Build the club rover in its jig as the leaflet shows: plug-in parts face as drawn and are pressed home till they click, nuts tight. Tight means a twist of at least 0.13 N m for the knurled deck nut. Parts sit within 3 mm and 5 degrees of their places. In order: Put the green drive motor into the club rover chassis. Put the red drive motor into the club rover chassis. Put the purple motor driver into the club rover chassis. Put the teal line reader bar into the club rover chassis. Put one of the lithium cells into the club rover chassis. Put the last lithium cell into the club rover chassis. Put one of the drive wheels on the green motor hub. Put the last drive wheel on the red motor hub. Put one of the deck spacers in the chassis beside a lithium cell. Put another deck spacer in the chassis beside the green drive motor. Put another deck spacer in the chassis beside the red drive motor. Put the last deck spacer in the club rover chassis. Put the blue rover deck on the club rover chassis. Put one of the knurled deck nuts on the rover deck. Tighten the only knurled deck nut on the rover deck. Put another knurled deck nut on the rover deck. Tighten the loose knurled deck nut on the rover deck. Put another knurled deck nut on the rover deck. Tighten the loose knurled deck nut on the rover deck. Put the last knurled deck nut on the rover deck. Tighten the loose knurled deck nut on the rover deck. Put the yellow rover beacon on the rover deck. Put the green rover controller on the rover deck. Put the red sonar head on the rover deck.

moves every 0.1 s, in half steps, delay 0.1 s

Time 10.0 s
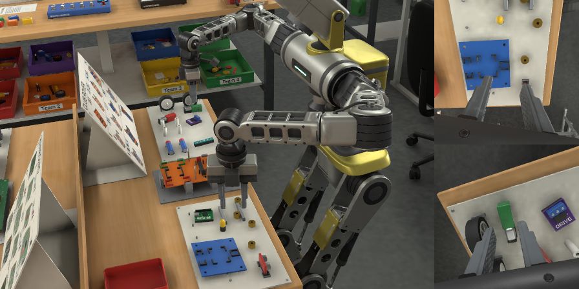C532 R466726692500600500517500401030e523666735 L498702506500600500600500498038e568642489

hold
hold
R500516498
R500532498
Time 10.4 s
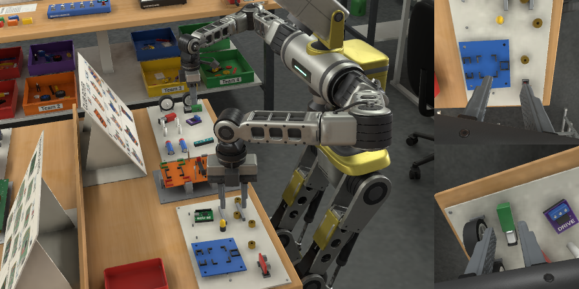C532 R466728692500600500517500401030e523666735 L498702506500600500600500498038e568642489

R500538498500502500500
R500532500
R500518500
hold
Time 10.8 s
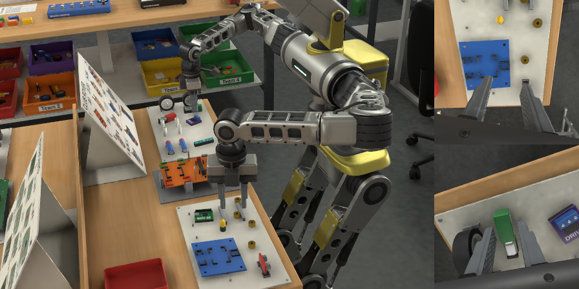C532 R466735691500600500516500401030e522666735 L498702506500600500600500498038e568642489

hold
R500500500500500500470
hold
hold
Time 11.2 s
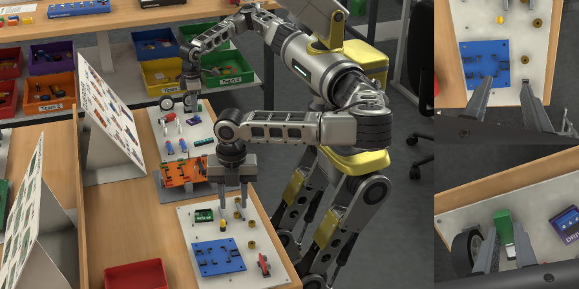C532 R466735691500600500516500401018e522666735 L498702506500600500600500498038e568642489

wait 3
R499484496500502500500
R499470487500510500500
R494464462500534500500
R491466434500558500500
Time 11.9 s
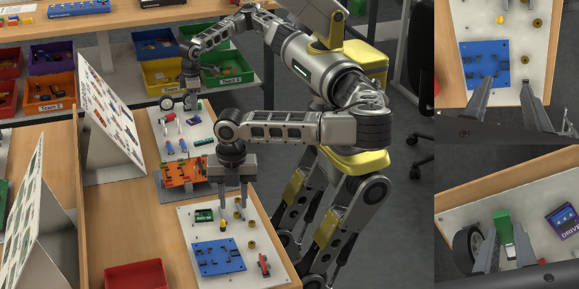C532 R466732690500600500513500401018e522666735 L498702506500600500600500498038e568642489

R488472417500570500500
R489480415498576500500
R489484415498578500500
R489488413498578500500
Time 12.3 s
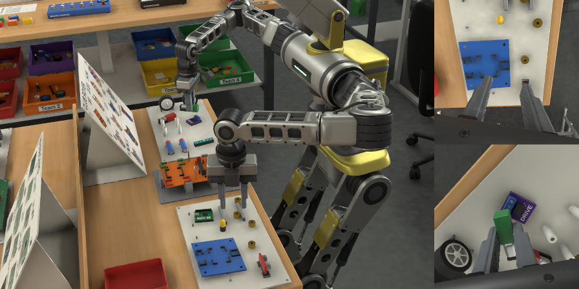C532 R464726675500600501466501406018e509660729 L498702506500600500600500498038e568642489

R489490413500578500500
R487492413500578502500
R489492413500576502500
R489494415500576500500e444476432
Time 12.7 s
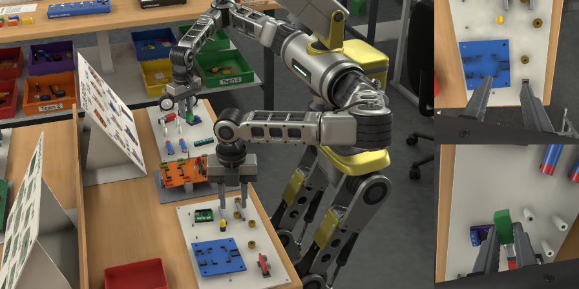C532 R461724656500600500420500440018e495654718 L498702506500600500600500498038e568642489

R489494415498578500500e450476431
R489494415500578502500
R489494415500576502500
R488496417500574500500
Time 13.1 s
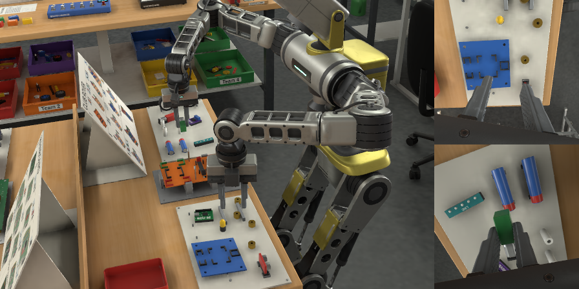C532 R459723638500600500400500492018e484650703 L498702506500600500600500498038e568642489

R490496420498572500500
R490498420500572502500
R489498422500572502500e479490423
R489498422500570500500e483490422
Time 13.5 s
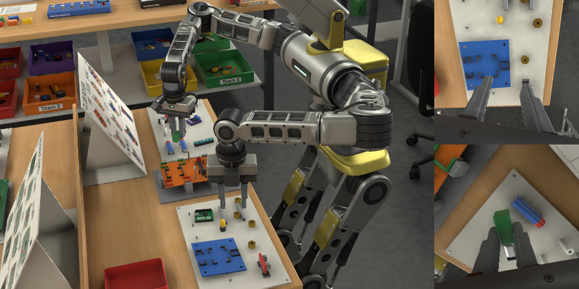C532 R456722620500600500410500544018e477648687 L498702506500600500600500498038e568642489

R489498424498568500500
R490500426500566502500
R491502430500564502500
R491506434500560500500
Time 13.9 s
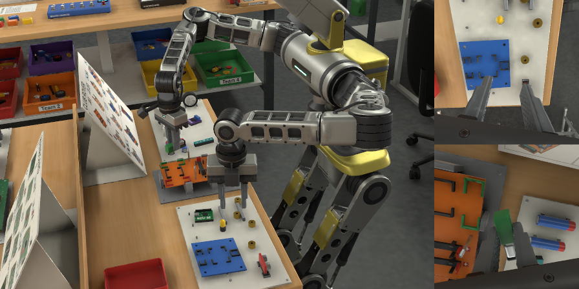C532 R454722604500600500443500582018e473647671 L498702506500600500600500498038e568642489

R494510447500546500500
R496510464500532502500
R498506483498516501500
hold
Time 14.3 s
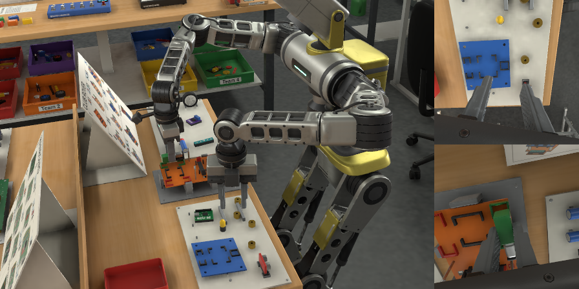C532 R453723593500600500474500597018e473649659 L498702506500600500600500498038e568642489

R498500500500500500500
R500500500
hold
R498504501
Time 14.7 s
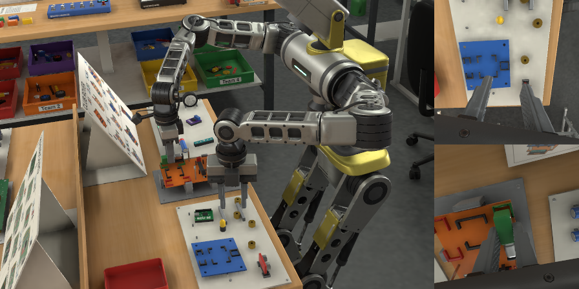C532 R453724592500600500476500597018e473649658 L498702506500600500600500498038e568642489

R496506501
R498510500
R500512500
R500512500
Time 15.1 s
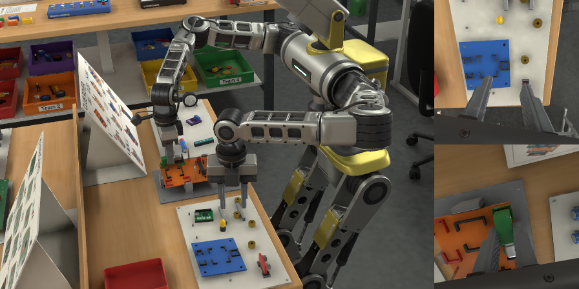C532 R452725592500600500476500597018e473650658 L498702506500600500600500498038e568642489

R500512500
R500510500
hold
hold
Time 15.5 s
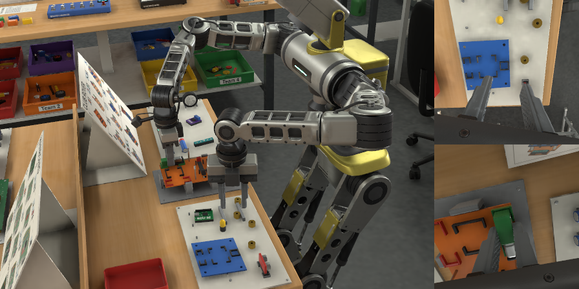C532 R452726592500600500476500597018e473651658 L498702506500600500600500498038e568642489

R500518500
R500526500
R500528500
R500524500
R500516502
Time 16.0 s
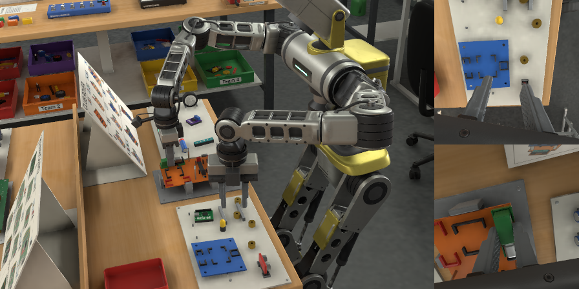C532 R452727592499600500476500597018e473651658 L498702506500600500600500498038e568642489

R500508502
hold
hold
R500508500500500498511
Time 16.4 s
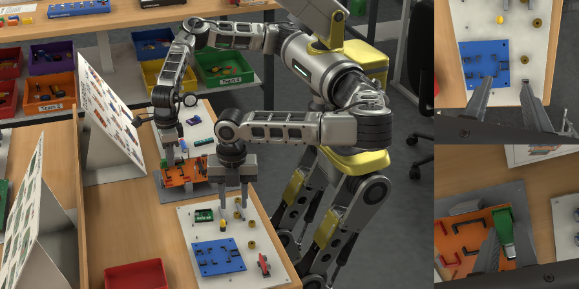C532 R452727592499600500476500597018e473651658 L498702506500600500600500498038e568642489

hold
R500500500
R502482500
R501466504
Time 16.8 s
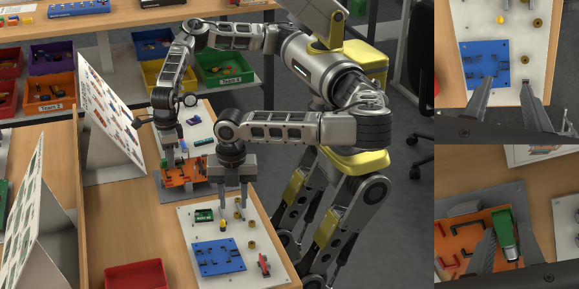C532 R452727592500600500476500597029e473651658 L498702506500600500600500498038e568642489

R497452522500498500500
R494444546500494500500
R491460574500490500500e506472571
R491484594500488500500e509482586
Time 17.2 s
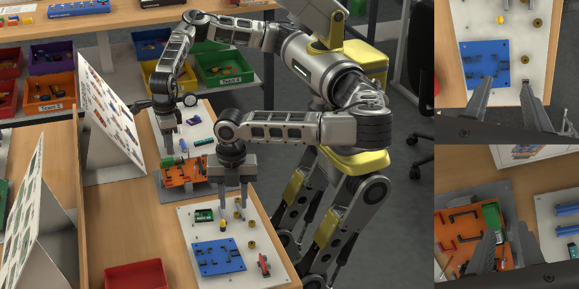C532 R452718597500600500475500597029e473646664 L498702506500600500600500498038e568642489

R490502604500486500500e513494593
R489508608500486500500
R490510606500486500500
R488512606502488499506
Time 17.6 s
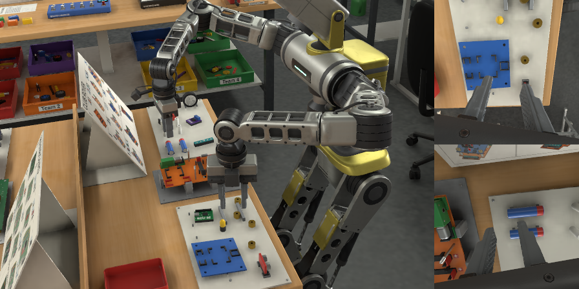C532 R449717621500600499464501593029e476645683 L498702506500600500600500498038e568642489

R488514604502488499500
R489516602500486500500
R489516602500486500500
R489516600502488500500e539516564
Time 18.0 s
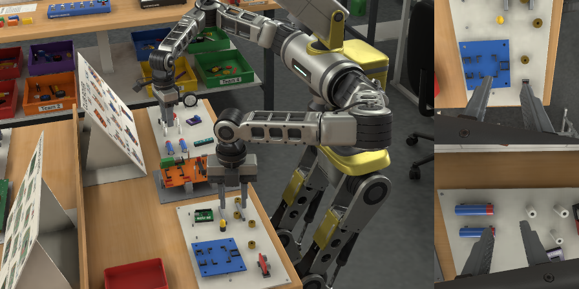C532 R447720643500600499455501589035e483648701 L498702506500600500600500498038e568642489

R490518596502488500500e540510557
R491518592500488500500
R492520588500490500500
R491522582500490500500
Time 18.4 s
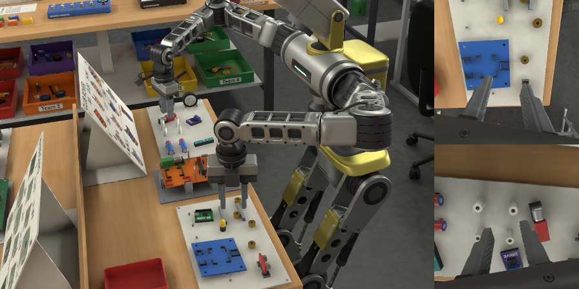C532 R445724664500600499447500585035e492652714 L498702506500600500600500498038e568643489

R494524562502492500500
R495520540502496500500
R498512518
hold
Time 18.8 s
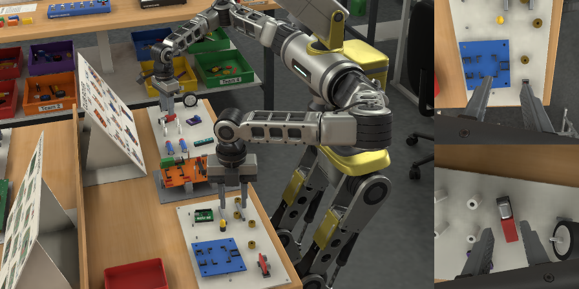C532 R444728675500600500443500582035e497655720 L498702506500600500600500498038e568642489

hold
R500500500
R500502500
R500514500500498500500
R498526500
R498532500
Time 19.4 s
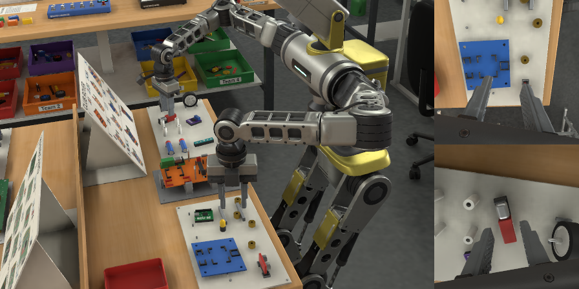C532 R444729675500600500443500582035e497656720 L498702506500600500600500498038e568642489

R499528498
R500516498
hold
hold
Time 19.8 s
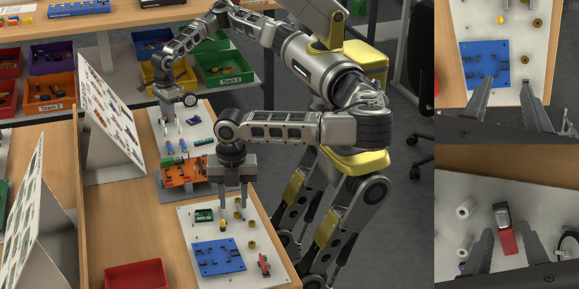C532 R444735675500600500443500582035e496657719 L498702506500600500600500498038e568642489

R500500500500498500465
hold
hold
hold
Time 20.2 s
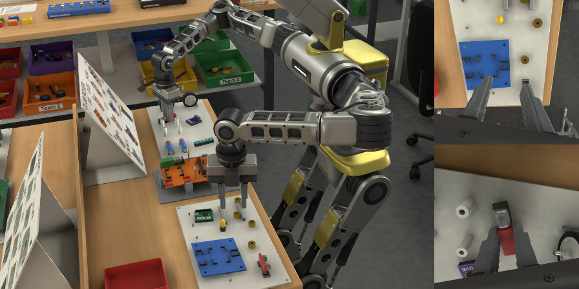C532 R444735675500600500442500581018e496657719 L498702506500600500600500498038e568642489

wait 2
R500482500
R501462494500496500500
R504436472500480500500
R508424446500462498500e486470482
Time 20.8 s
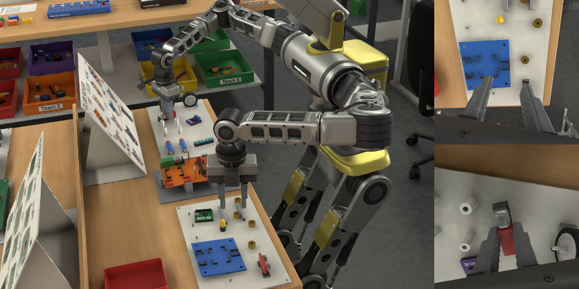C532 R444731675499600500441500581018e497656720 L498702506500600500600500498038e568642489

R510430420500442498500e473462467
R512448404500428500500
R514464394500420500500
R515474393500418500500
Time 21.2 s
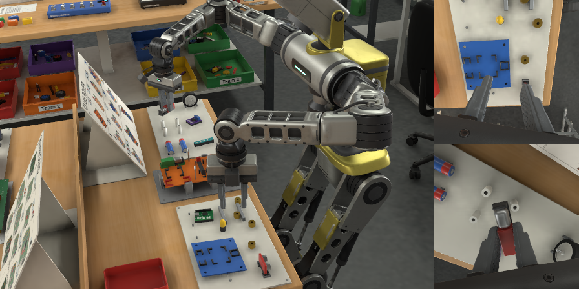C532 R446717660500600500415500552018e492650714 L498702506500600500600500498038e568642489

R515482391500420500500
R515488391498420500500
R517492391498418500500e461486419
R515494393500418500500
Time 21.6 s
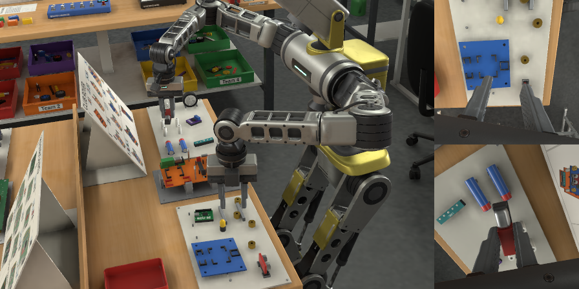C532 R448713639500600501400500502018e482646699 L498702506500600500600500498038e568642489

R515496393500420500500
R514500394498420500500
R514502396498422500500
R514502396500424500500
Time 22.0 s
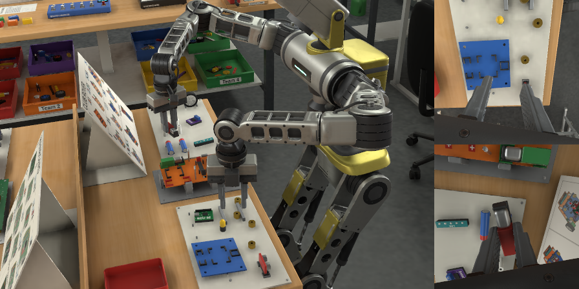C532 R452712613500600500421500439018e475646680 L498702506500600500600500498038e568642489

R515504399500424500500
R514508403498426501500e498510411
R512512404498428501500
R513518407500430500500
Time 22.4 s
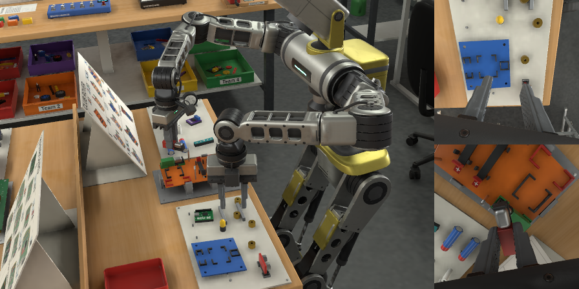C532 R455713592500600500466500406018e473648661 L498702506500600500600500498038e568642489

R512526412500434500500 L500500500
R510536422500440502500
R506538446498458501500
R505536470498478500500
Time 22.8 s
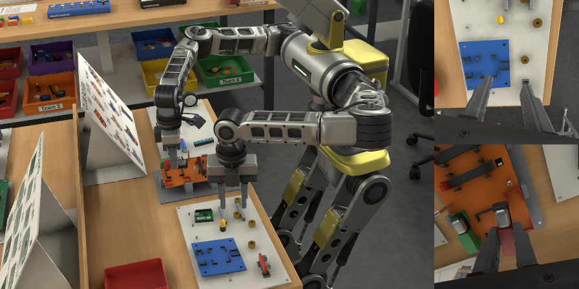C532 R457719573500600501513501401018e476654642 L498702506500600500600500498038e568642489

R500522490500492500500
hold
R500500500
R500500502
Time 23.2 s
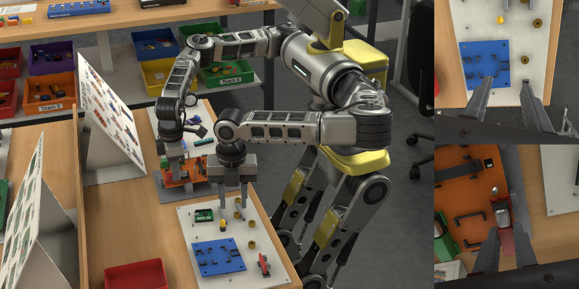C532 R458724569500600500524500403018e477657638 L498702506500600500600500498038e568642489

hold
hold
R500502500
R500506500500498500500
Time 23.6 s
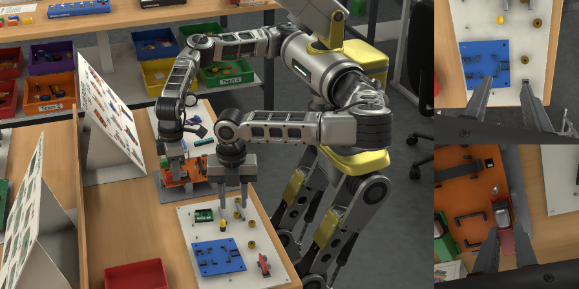C532 R458724569500600500523500403018e477657638 L498702506500600500600500498038e568642489

R500510500
R500512500
R500512500
R500514500
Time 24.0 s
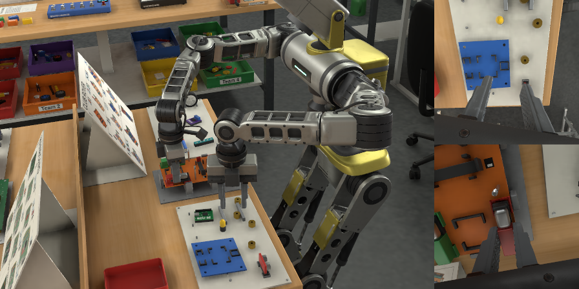C532 R458726569500600500524500403018e477658638 L498702506500600500600500498038e568642489

hold
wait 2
R500518500
R500526500
R500526500
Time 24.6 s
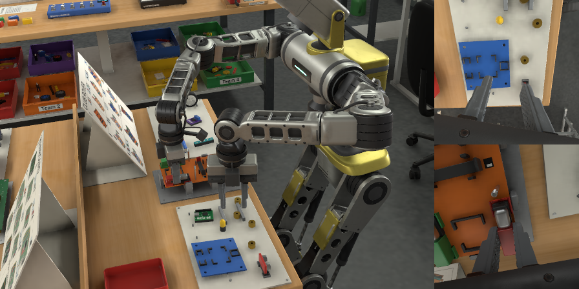C532 R458726569500600500524500403018e477659637 L498702506500600500600500498038e568642489

R500524500500500500500
R500516500
R500508500
hold
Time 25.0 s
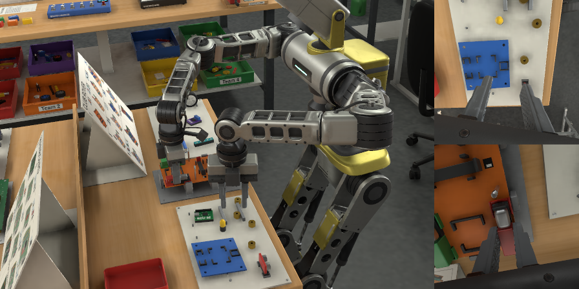C532 R458726569500600500524500403018e477659638 L498702506500600500600500498038e568642489

R500506500
hold
hold
R500506500500500500511
hold
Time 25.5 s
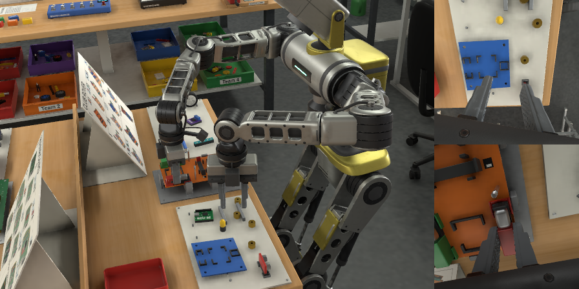C532 R458726569500600500524500403018e477659638 L498702506500600500600500498038e568642489

hold
hold
R502490500
R500474500
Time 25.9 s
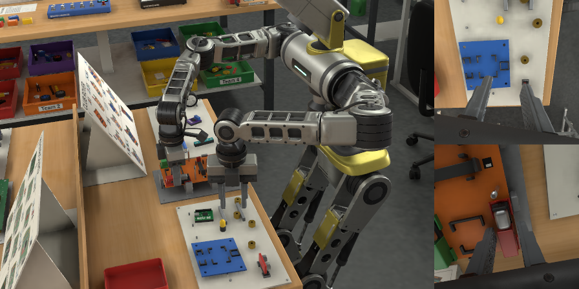C532 R458727569500600500524500403029e477659638 L498702506500600500600500498038e568642489

R500454516500498500500
R504440546500496500500
R505444577500494500500
R508464600500490498500e484462603
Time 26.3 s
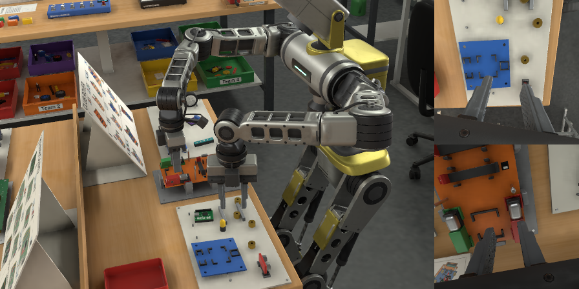C532 R458717576499600500526500403029e475654643 L498702506500600500600500498038e568642489

R509484611500488498500e489476610
R508496615500488500500
R508502617502488500500
R508506617502488499500
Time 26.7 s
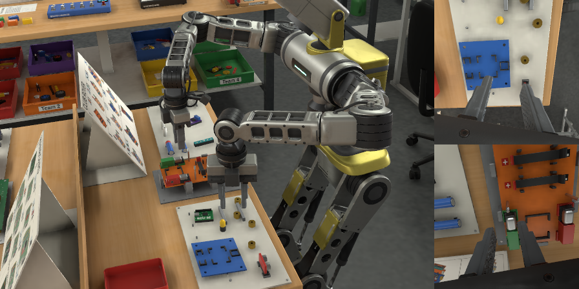C532 R460714599499600499534499406029e473649667 L498702506500600500600500498038e568642489

R510510615502490499500
R510514615500490498500
R508514615500488498523e539508606
R507516612502488500500
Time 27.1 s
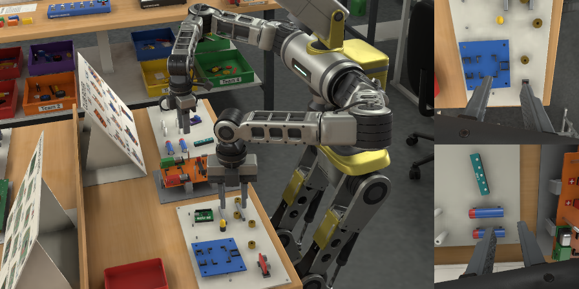C532 R462716623500600499542499409029e477650690 L498702506500600500600500498038e568642489

R508516607502490500500
R509516605500490498500
R509518605500490498500
R508522600502490500500
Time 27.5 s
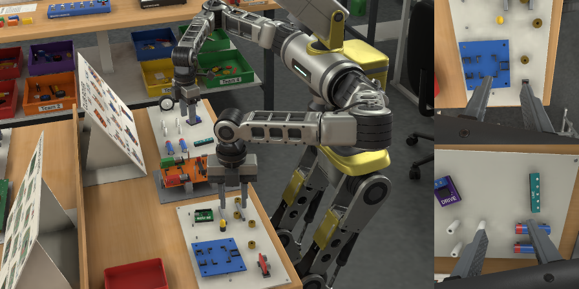C532 R464719646500600499549499413052e489654711 L498702506500600500600500498038e568642489

R507524594502490500500
R508528590500490500500
R507532576
R505534550502496500500
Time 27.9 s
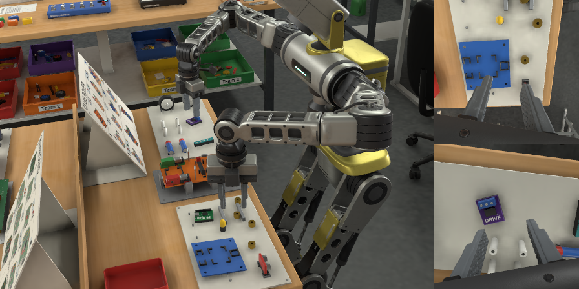C532 R466725666500600499555499417052e503659725 L498702506500600500600500498038e568642489

R500526525
R498512510
R500502502
hold
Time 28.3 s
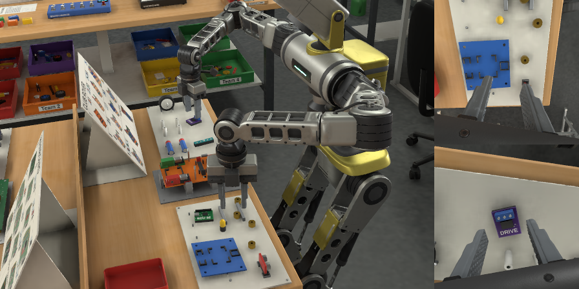C532 R466729671499600500556500417052e508662729 L498702506500600500600500498038e568642489

hold
R500516500
R500532500
R500538500
R500530498
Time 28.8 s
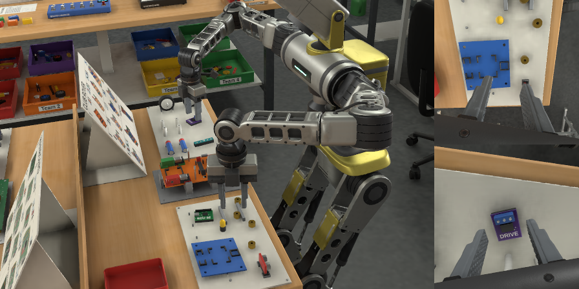C532 R466732671500600500556500417052e508662728 L498702506500600500600500498038e568642489

R500518498
hold
hold
R500500502500500500460
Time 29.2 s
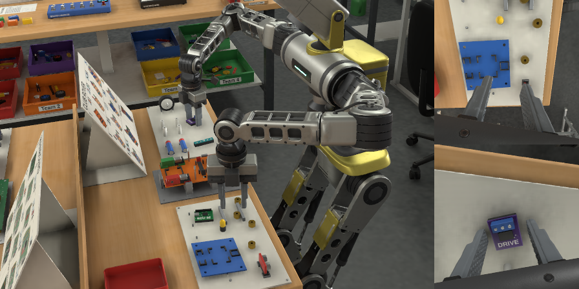C532 R466736671499600500556500417052e507663728 L498702506500600500600500498038e568642489

R500500502500500500460
R500500500500500500460
R500500500500500500490
R500500500500500500490
R500500500500500500490
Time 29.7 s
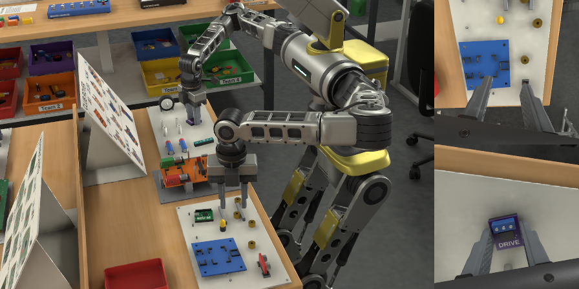C532 R466736671499600500556500417035e507663728 L498702506500600500600500498038e568642489

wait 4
R499484496500502500500
R498468489500510500500e495488495
R497458469500534500500e479482483
R494458447500560500500e461482473
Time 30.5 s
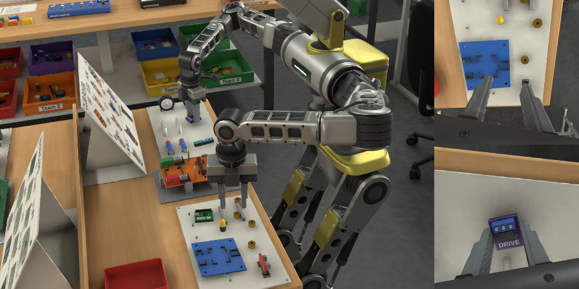C532 R466733670500600500553500416035e507662728 L498702506500600500600500498038e568642489

R492462435500572498500e451480462
R491468430499576498500
R491474430498578500500
R493478431500578500500
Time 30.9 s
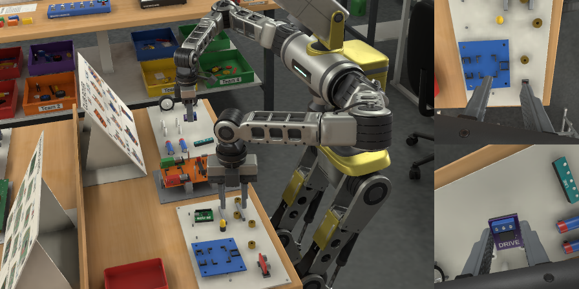C532 R464724655500600500500500400035e497657720 L498702506500600500600500498038e568643489

R493478433500578502500
R491480432500578502500
R491480432500578500500e461482446
R491482430498578500500e464480442
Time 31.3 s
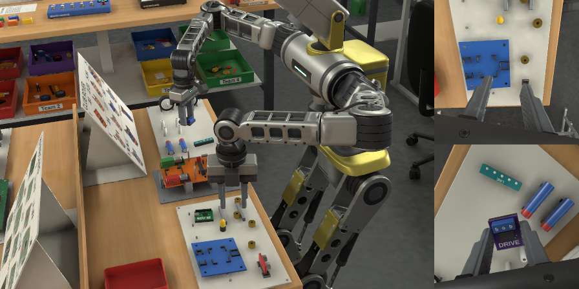C532 R463720643500600500452500412035e487654709 L498702506500600500600500498038e568643489

R491482430498578501500e468480441
R493484431500576500500e471482440
R493484433500576500500
R493484433500576500500
